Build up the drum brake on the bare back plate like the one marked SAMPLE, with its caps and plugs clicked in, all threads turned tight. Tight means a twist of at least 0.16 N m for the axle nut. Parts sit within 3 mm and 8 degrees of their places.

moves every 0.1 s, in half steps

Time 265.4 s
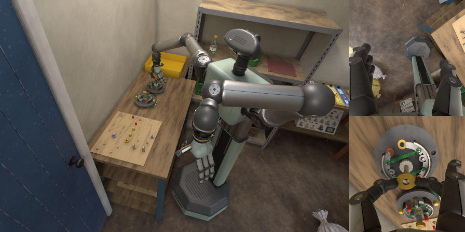C544 R481760629501600502585500447027t500476629i523584643m500520630r477577645e538650597 L534662351500600499448500585126t500576645i523426647m500426647r477426647e610587358

hold
R502502500502500502500
R502506498
R502506498502500502500
R502504500
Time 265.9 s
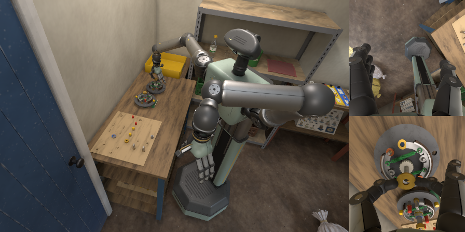C544 R481761629500600503585502448027t500476629i523584643m500520630r477577645e539651598 L534662351500600499448501585126t500576645i523426647m500426647r477426647e610587358

R504504500
R502506500
R502504500
R502502500
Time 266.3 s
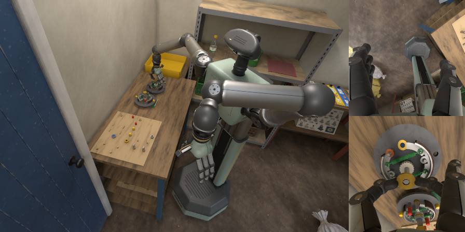C544 R481763629500600503585502448027t500476629i523584643m500520630r477577645e538651597 L534662351500600499448501585126t500576645i523426647m500426647r477426647e610587358

hold
hold
hold
R504502498
R502510498
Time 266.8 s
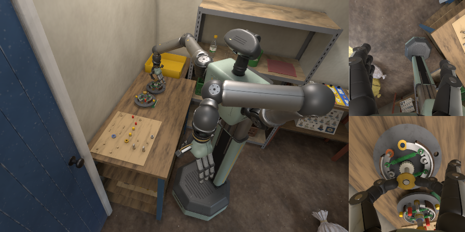C544 R481764629500600503585502448027t500476629i523584643m500520630r477577645e538651597 L534662351500600499448501585126t500576645i523426647m500426647r477426647e610587358

R502522500
R502532500
R502536500
R502534500
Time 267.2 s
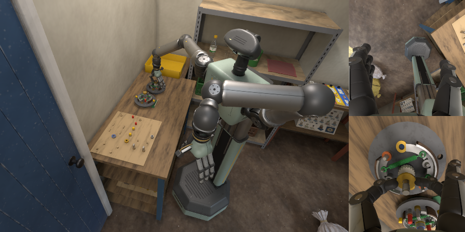C544 R481770629500600503585502448027t500476629i523584643m500520630r477577645e535654596 L534662351500600499448500585126t500576645i523426647m500426647r477426647e610587358

R502524500
R502514498
R502508498
R502506500t500505498i500504497m500494499
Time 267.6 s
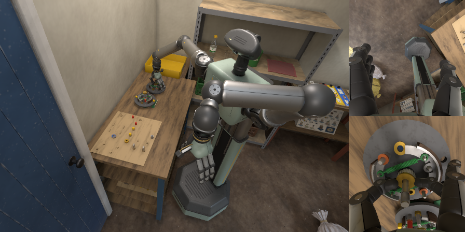C544 R481774629500600503585502448026t500476629i523584643m500519628r477577645e533655596 L534662350500600500448500585126t500576645i523426647m500426647r477426647e610587358

Rt500502500i500502499m500498501
Rt500499500i500501500m500501501
hold
Rt500499500m500501502
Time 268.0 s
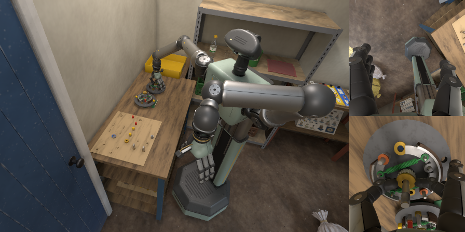C544 R481774629499600503585502448028t500474629i523584643m500520628r477577645e532655596 L534662350500600500448500585126t500576645i523426647m500426647r477426647e610587358

R502504500t500499500m500502502
Rt500497500i500503498m500505503r500505498
Rt500494501i500508495m500509504r500511495
Rt500493501i500513491m500511505r500514492
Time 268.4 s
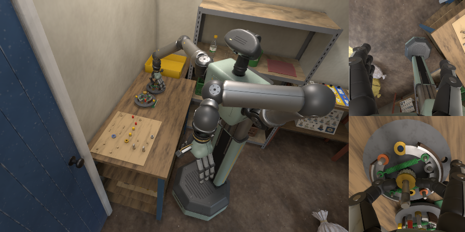C544 R481774629499600503585502448033t500472629i523586642m500522628r477581643e532655596 L534662350500600500448500585126t500576645i523426647m500426647r477426647e610587358

Rt500497500i500513491r500514492
Ri500510492m500502500r500513491
Rt500501500r500510492
Rt500501500i500505496m500498499r500508494
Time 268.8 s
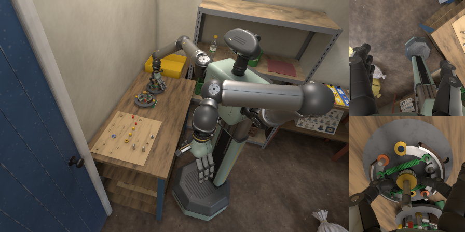C544 R481775629499600503585502448043t500469629i523599632m500530631r477597634e532655596 L534662351500600499448501585126t500576645i523426647m500426647r477426647e610587358

hold
Ri500502498
Rr500501499
Ri500502498
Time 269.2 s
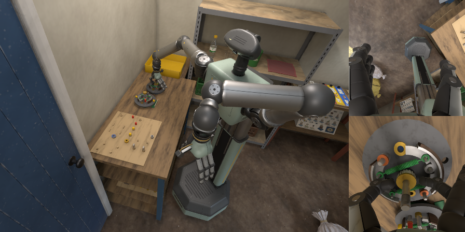C544 R481775629500600503585502448042t500470629i523600631m500529631r477602629e532655596 L534662351500600499448501585126t500576645i523426647m500426647r477426647e610587358

hold
hold
R504490498
R502482498t500499500m500501500
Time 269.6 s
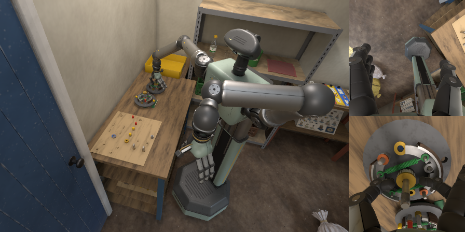C544 R481774629500600503585502448042t500470629i523601631m500529631r477603629e533655596 L534662351500600499448501585126t500576645i523426647m500426647r477426647e610587358

R500464494e519496507
R497448486500500502500e531488508
R490432469500504502500
R482426451500506500500
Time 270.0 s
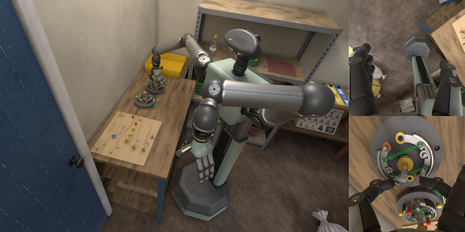C544 R480764626499600504584503447043t500469629i523601631m500530631r477603629e539652598 L534662351500600499448501585126t500576645i523426647m500426647r477426647e610587358

R471434426500508498500
R461450407500510498500
R454470393498514498500e480510497
R452486387498518498500
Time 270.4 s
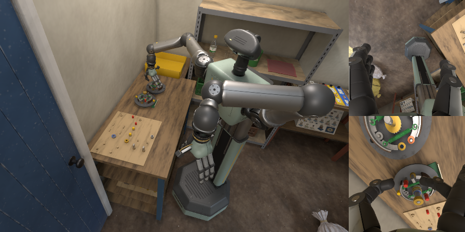C544 R471753607500600503580502440043t500469629i523601631m500530631r477603629e538650597 L534662350500600500448500585126t500576645i523426647m500426647r477426647e610587358

R452494385498520500500
R454496385498522500500
R454498385498526498500
R451498383498528498500
